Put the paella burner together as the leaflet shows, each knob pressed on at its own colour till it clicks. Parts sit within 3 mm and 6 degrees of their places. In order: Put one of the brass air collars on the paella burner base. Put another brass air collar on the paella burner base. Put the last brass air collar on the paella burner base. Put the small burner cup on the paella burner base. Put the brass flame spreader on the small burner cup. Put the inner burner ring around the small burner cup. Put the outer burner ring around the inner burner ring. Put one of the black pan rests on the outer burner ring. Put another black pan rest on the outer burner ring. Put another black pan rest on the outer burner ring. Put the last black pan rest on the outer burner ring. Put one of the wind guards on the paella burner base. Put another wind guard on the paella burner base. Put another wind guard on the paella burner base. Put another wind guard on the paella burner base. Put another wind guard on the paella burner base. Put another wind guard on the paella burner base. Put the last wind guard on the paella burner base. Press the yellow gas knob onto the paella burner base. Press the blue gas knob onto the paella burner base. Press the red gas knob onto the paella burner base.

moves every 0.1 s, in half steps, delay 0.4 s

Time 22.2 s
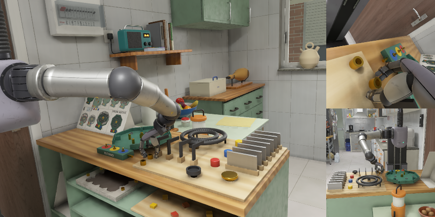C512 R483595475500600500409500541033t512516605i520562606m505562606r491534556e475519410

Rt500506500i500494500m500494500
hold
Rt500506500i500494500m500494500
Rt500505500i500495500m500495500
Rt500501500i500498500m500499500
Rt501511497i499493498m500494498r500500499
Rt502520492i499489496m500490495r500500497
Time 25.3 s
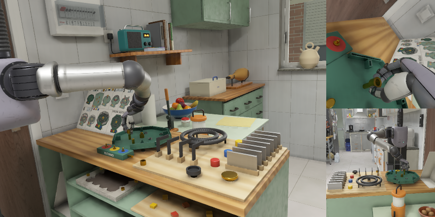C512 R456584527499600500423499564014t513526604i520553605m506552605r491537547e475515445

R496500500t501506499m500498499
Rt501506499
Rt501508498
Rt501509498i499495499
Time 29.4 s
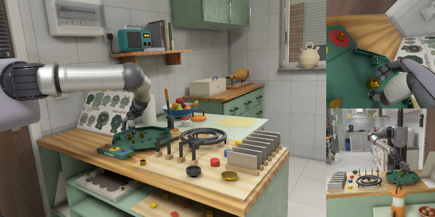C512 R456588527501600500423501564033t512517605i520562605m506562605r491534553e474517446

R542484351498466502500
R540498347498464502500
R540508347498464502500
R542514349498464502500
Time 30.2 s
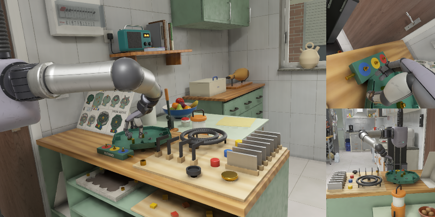C512 R468580487501600501407500536034t512516605i520562605m506562605r491534555e476513415

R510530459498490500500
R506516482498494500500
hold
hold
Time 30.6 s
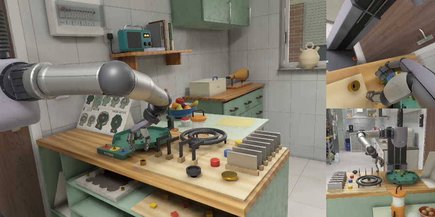C512 R475585466500600501402500520034t512516605i520562605m506562605r491534555e472514401

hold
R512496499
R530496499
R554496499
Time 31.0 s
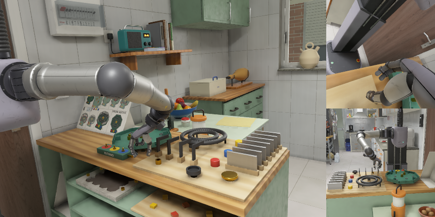C512 R476588462500600500401500516034t512516605i520562605m506562605r491534555e471515400

R568496498e510504527
R564498498e510506527
R550498499
R530498499
hold
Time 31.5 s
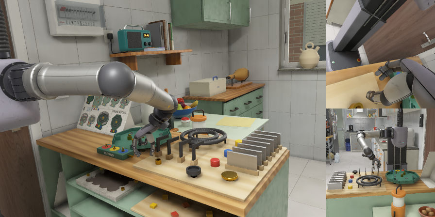C512 R480588462500600500401500516034t512516605i520562605m506562605r491534555e472515402

hold
hold
hold
R500506502
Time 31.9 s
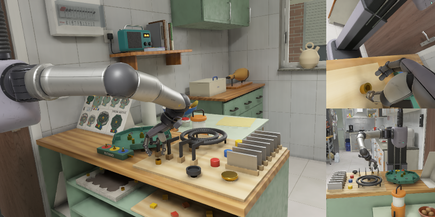C512 R490588462500600500401500516034t512516605i520562605m506562605r491534555e474516406

R500516502
R500528502
R498534502
R498534502
R498528500
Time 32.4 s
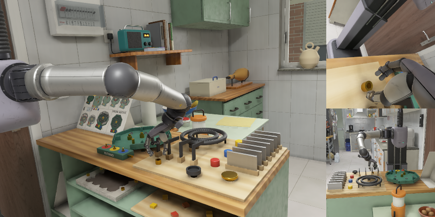C512 R491588462500600500401500516034t512516605i520562605m506562605r491534555e474516406

R498518500
hold
hold
hold
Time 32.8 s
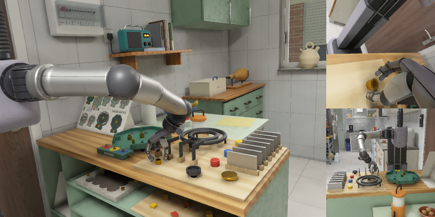C512 R491594462500600500401500516034t512516605i520562605m506562605r491534555e474517408

Rt501505500i499495500m500496500
Rt501506500i499494500m500490500
Ri500494500m500495500
Rt500505500i500494500m500495500
Rt500504500i500495500m500497500
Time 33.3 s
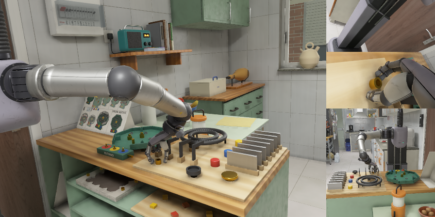C512 R491596462500600500401500516034t512516605i520562605m506562605r491534555e475518409

Rt500504500
Rt501510497i499495498m499495498r500500499
Rt502522491i498489496m499490495r500500497
R498496502t503526489i498487495m499487494
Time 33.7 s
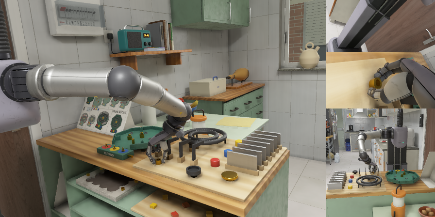C512 R491596462500600500401500516019t513523605i520555606m506555605r491534555e475518409

R498480502t502522491i499489496m500489495
R493458507i499488496m500488495r500500498
R484432525t501520492m500489495r500500498
R470414547t501517494i498490497m500490496r500500498
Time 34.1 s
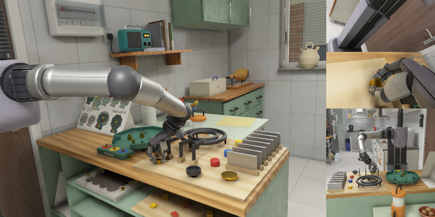C512 R491596462500600500401500516013t513526604i519552605m505553605r491534553e475518409

R455414576t500515495i498492497m500492497r500500498
R441426599t500512496m500493497r500501498e511482537
R431450616t500510497i498494498m500494498r500501498e514490562
R426470626t501508498i498495499m500495498r500501498
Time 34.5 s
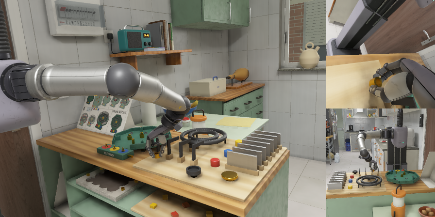C512 R489588464500600500401500516013t513527604i521552605m505553605r491534551e474516408

R424490628i498496499r500501498
R424502628i499495499m500494498
R429516620t502510497m500495498
R436526607
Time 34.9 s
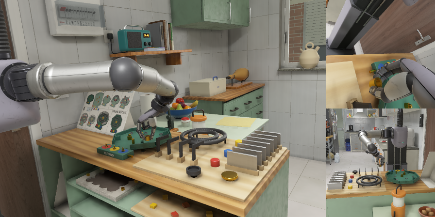C512 R480577480500600500401500516014t512526604i521552605m505553605r491535549e476513413

R453536578
R470540547t501508497
R484530521
hold
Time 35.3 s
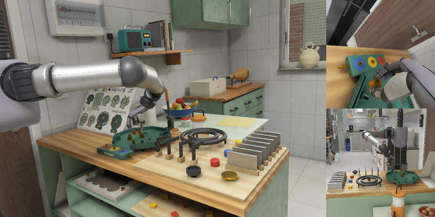C512 R468578501500600499401500516014t513525604i520552605m505553605r491536547e477512430

Rt501513497i498494498m500494498
Rt502518494i498491496m499491496
Rt502519494
Rt502518494i498491497
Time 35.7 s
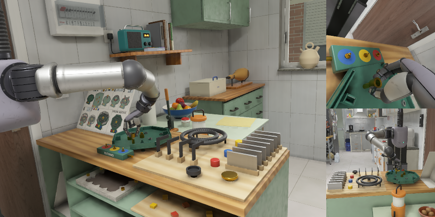C512 R463584509500600500401500516014t513525604i520552605m505553605r491536547e476515440

R498500500500500502500t502516495m500492497
R498500500498500504500i498492498
R496502500497500506500t501514495m501493497e500516504
R498506500t501513496i499493497m501494497e500516504
